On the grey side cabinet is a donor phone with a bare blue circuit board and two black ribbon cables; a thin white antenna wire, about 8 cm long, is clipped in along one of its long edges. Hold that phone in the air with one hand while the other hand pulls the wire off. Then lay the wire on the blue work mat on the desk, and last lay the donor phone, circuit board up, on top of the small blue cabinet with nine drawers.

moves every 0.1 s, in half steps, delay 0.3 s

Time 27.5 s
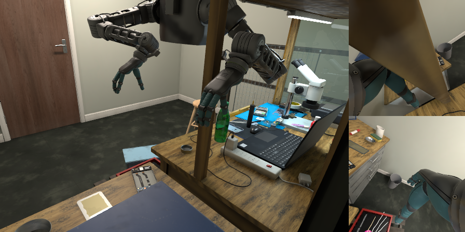C523 R452567482502600498415501448096t515488623i521606624m504606625r487607622e402504552 L531560396500600500575500567096t515512623i521394624m504394625r487393622e603537478

hold
B495500504
B483500515
B467500530
B453500542
B445501549
B443504550
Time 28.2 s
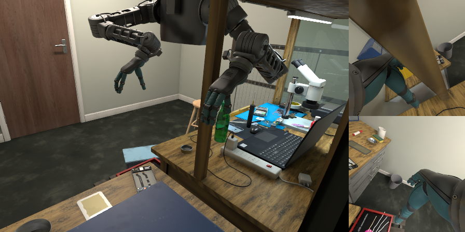C523 R456566483502600498416500446096t515488623i521606624m504606625r487607622e404504552 L537559399500600500573500569096t515512623i521394624m504394625r487393622e606537481

B449506545
B460505536
B476503522
hold
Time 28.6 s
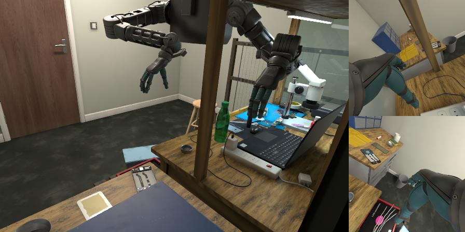C523 R485567491502600499424501435096t515488623i521606624m504606625r487607622e422504551 L576560419500600500563500578096t515512623i521394624m504394625r487393622e631537507

hold
hold
hold
hold
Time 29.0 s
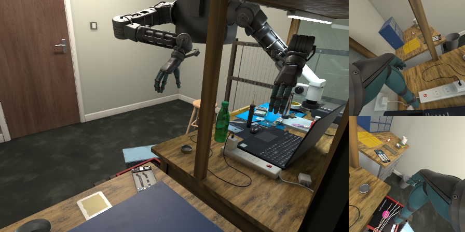C523 R496567495502600499428501431096t515488623i521606624m504606625r487607622e433504552 L592560428500600500558500581096t515512623i521394624m504394625r487393622e645537523

hold
hold
hold
hold
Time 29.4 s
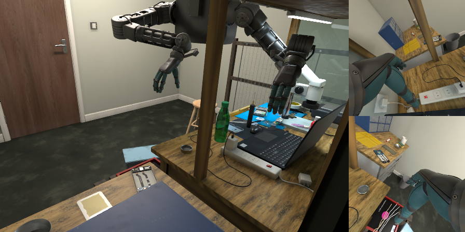C523 R495567494502600499428501431096t515488623i521606624m504606625r487607622e432504551 L591560427500600500559500581096t515512623i521394624m504394625r487393622e644537522

Li499500500m500504500
Li498500500m500524497r500516501
Li496500500m501550480r500543492
Li495500500m502555456r502562465
Lm502534457r503548448
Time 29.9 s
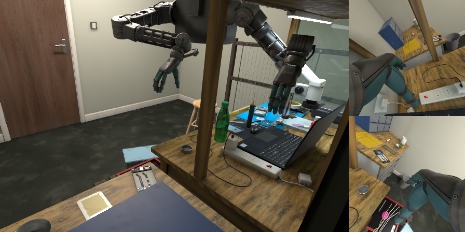C523 R495567494502600499428501431096t515488623i521606624m504606625r487607622e432504551 L591560427500600500558500581096t515512623i521394624m504395625r487393622e644537522

Lm501512474
Lm501503492r501504480
Lm500501495r500501493
Lr500499495
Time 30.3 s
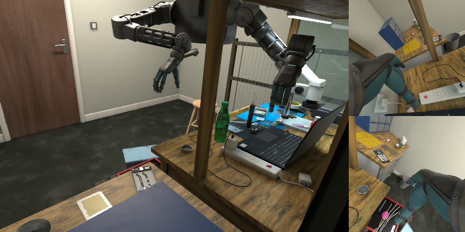C523 R496567494502600499428501431096t515488623i521606624m504606625r487607622e432504551 L591560427500600500558500581072t515512623i516395624m506454586r489457589e644537522

R500492500e500492500 L500492500m500500497r500499497e500492500
R500478500e500478500 L500478500e500478500
R500464500e500464500 L500464500e500464500
R500462500e500462500 L500462500e500462500
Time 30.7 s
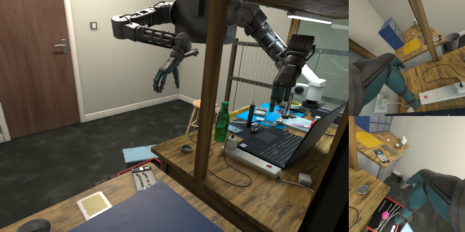C523 R496567494502600499428501431096t515488623i521606624m504606625r487607622e432504551 L591560427500600500558500581071t515512623i515396624m506456575r490461567e644537522

R500472500e500472500 L500472500e500470500
hold
hold
hold
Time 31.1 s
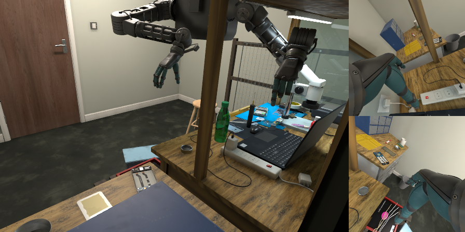C523 R496560494502600499428501431096t515488623i521606624m504606625r487607622e432498551 L591553427500600500558500581071t515512623i515396624m506457575r490460566e644531522

hold
hold
R503516517505484504500t500508501i500493501m500492500r500492500 L481512503499498498500t500492501i500508501
R507536533509468506500t500512501i500488501m500488500r500488500 L459526509498494497500t500488501i500512501
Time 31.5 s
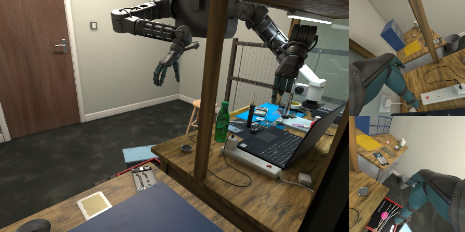C523 R496559494502600499428501431096t515488623i521606624m504606625r487607622e432496551 L591552427500600500558500581071t515512623i515396624m506457575r490460566e644530522

R509552551514456510500t500513501i500486501m500488500r500488500 L437540516495492496500t500486501i500511500
R509560560516448514500t500512500i500489500m500488500r500488500e491496508 L427546520494492494500t500489497
R507564564517444515500t500512500i500489500m500488500r500488500e492490505 L422548523494494494500t500489491i500508489
R504564566515444516500t500512500i500489500m500488500r500488500e495492503 L418548528492494495500t501487483i501512482
R499562567514444519500t500512500i500489500m500488500r500488500e498498501 L417546533492496498500i501510484
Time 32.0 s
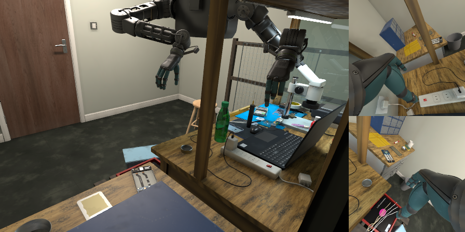C523 R497565500497600505442502418080t515499624i521594626m504595625r488596622e430497553 L583557429502600499556500583053t515501624i515409626m506457575r490460566e642531522

R496560569514446522500t500511500i500488500m500488500r500488500e502498496 L417544538492498498500t501489491i501509492
R490556567513446525500t500509500i500493500m500489500r500490500 L418542539492500498500t499494498i499500500
R485552566512448526500t500503500i500494500m500495500r500495500e503516505 L419538544493502500500t500490497i501509496m500500498r500500498
R481550564511448529500t500503500i500496500m500497500r500497500e501524509 L420536550492504503500t500497499i501505499m500500499r500499500
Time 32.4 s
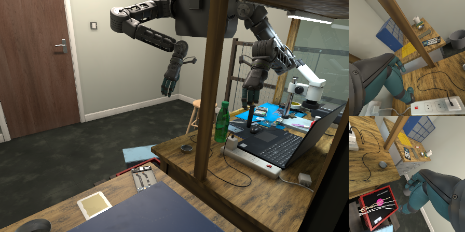C523 R497579514481598512478507403052t515514624i521580626m504581625r488581622e429495554 L567566434505600494552502585031t517485610i516422610m506457575r490460566e636537524

R478546563512450530500t500499500i500498500e496534519 L424536555492506503500m500500501r500500501
R475540558511450533500t500508498i500495499m500496499e491544531 L425534557495506503500m500500501r500500501
R472536558510452534500t500503500i500499500m500499500e487552543 L426530558496508505500t501499500
R470532554509452537500t500508499i500496499m500498500e488552545 L428528562496508505500t501494498i501507497m500500498r500500498
